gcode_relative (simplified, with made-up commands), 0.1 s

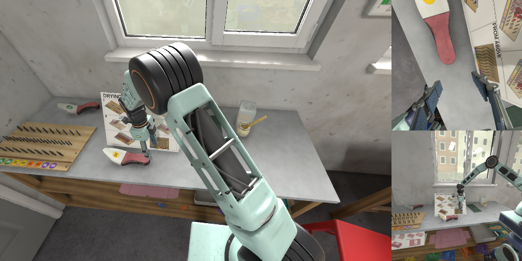R 417 399 121, 1 -4 -100, 100 -3 1, 74. Base. Head 6 49. Camera -2 143 760, 66 7 -75, 10 -99 0

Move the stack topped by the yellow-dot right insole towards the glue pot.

M100 (base) 0.1 13.9 0.0
